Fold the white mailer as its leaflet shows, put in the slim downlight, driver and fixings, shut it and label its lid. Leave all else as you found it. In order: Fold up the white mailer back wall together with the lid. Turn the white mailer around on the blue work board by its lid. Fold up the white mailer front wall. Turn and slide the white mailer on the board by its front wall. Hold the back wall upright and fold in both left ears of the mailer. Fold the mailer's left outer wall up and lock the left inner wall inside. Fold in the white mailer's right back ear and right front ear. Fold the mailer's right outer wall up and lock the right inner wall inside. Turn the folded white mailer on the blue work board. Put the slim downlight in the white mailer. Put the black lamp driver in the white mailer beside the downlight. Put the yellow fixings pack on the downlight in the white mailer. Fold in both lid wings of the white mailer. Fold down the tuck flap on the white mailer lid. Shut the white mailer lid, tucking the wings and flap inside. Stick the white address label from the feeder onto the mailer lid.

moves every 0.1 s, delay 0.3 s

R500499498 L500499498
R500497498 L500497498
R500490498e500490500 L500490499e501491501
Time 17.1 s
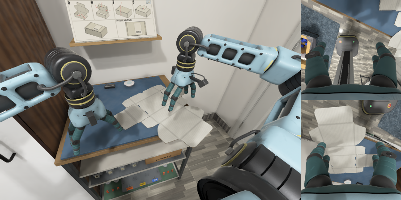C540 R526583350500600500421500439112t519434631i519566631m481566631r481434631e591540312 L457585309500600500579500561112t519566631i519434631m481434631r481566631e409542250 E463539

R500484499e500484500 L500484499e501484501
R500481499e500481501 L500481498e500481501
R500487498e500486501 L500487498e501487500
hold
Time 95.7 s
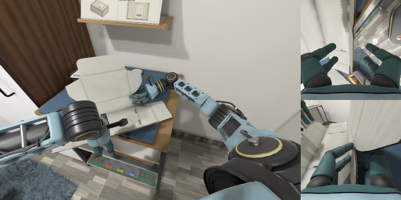C544 R475613369409530470472510595000t519500628i519512630m481508629r481496630e565593320 L454606313490591539533540415065t519541624i519459624m481460624r481541625e396557249 E467543

L430497531508500461500
L433511531506501460500
L438526529505501460500
L447543525504502466500
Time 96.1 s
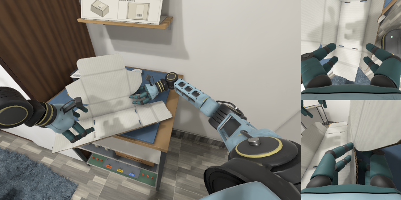C544 R475613369409530470472510595000t519500628i519512630m481508629r481496630e566593321 L435596321530583547549529418065t519541624i519459624m481460624r481541625e384565229 E467543

Rr500537466 L458552520503501474500
L476541512502501485500
hold
hold
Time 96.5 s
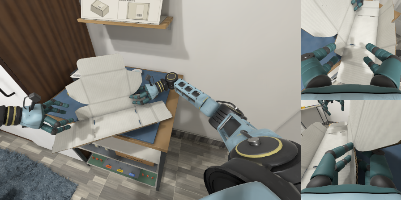C544 R475613369409530470472509595000t519500628i519512630m481508629r481496630e566593320 L413603332565557550557508418065t519541625i519459624m481460624r481541625e386577228 E467543

L501501500
hold
Rt499519488
L501501502
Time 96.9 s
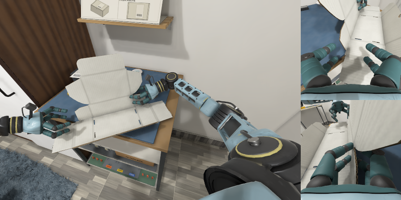C544 R475613369409530470472510595000t519500628i519512630m481508629r481496630e566593320 L407613335573547550556502417065t519541625i519459624m481460624r481541625e392582234 E467543

L501507512
L503513522
L512515526
L521512521
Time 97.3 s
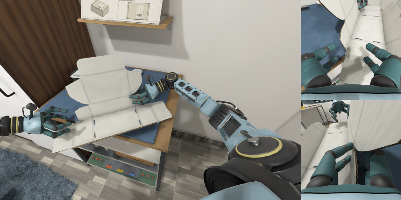C544 R475613369409530470472510595000t519500628i519512630m481508629r481496630e566593320 L407613335572547551557502418065t519541624i519459624m481460624r481541625e392582235 E467543

L526507511
L527504500e495508490
Ri501462472m501465471r501538465 L522501487
L518500475
